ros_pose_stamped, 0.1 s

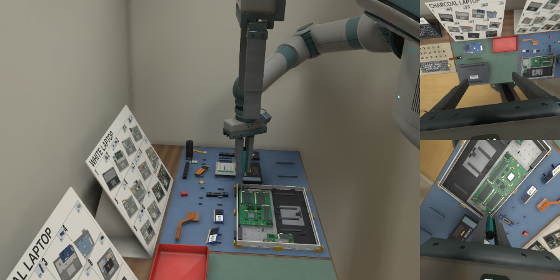R 435 -394 94, 0 0 -100, 88 48 0, 19. L 486 193 513, 0 0 -100, 0 -100 0, 128. Base. Camera 550 908 736, -1 -92 -39, -100 -1 3
right_pose: {position: {x: 0.4345, y: -0.3939, z: 0.0943}, orientation: {x: -0.511, y: -0.860, z: 0.001, w: 0.001}}
right_gripper: {position: 0.0188}
left_pose: {position: {x: 0.4855, y: 0.1931, z: 0.5130}, orientation: {x: 1.000, y: 0.001, z: -0.001, w: 0.000}}
left_gripper: {position: 0.1280}
base: {forward: 0.0000, left: 0.0000, turn_left: 0.000}

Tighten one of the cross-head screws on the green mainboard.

right_pose: {position: {x: 0.4347, y: -0.3941, z: 0.0914}, orientation: {x: -0.538, y: -0.843, z: 0.000, w: 0.002}}
right_gripper: {position: 0.0005}
left_pose: {position: {x: 0.4859, y: 0.1929, z: 0.5129}, orientation: {x: 1.000, y: 0.001, z: -0.001, w: 0.000}}
base: {forward: 0.0000, left: 0.0002, turn_left: 0.000}
